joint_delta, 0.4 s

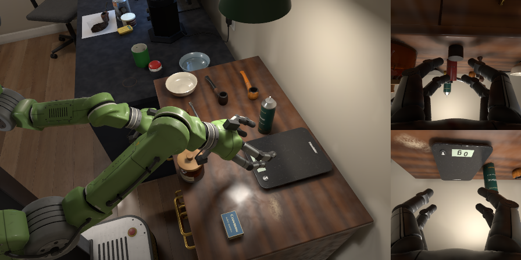R joints -16 -17 57 77 149 77 79, 644 -78 158, 80 7 -60, -9 100 0, 84, tips 18 -50 146, 18 50 147, -18 50 146, -18 -50 146. L joints -23 -51 54 97 141 66 100, 475 112 50, 75 0 -66, 0 100 0, 46, tips 18 30 147, 18 -32 146, -18 -19 144, -18 19 144. Torso joints 782. Camera 439 -445 722, 10 63 -77, 96 -25 -8

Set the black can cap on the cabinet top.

R500490523482502495502501t500500500i500500500m500500500r500500500 L451433520657433648453512t500507501i500495500m500483503r500517502 T498
